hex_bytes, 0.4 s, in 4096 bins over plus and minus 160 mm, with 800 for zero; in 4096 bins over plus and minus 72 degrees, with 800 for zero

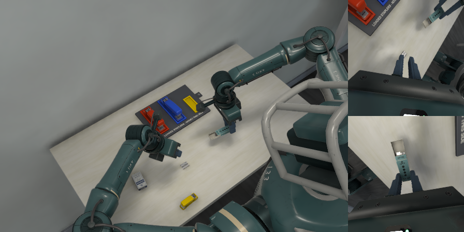R 183 1058 709, 21 97 -12, -38 19 91, 24. L -7 1031 592, 47 85 23, 82 -33 -46, 14. Base. Camera 1124, -1 81 58, 100 1 0

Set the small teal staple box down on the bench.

7EC8079226BE7B26F8CA76907BB7DA8CC69596DDF9800800800
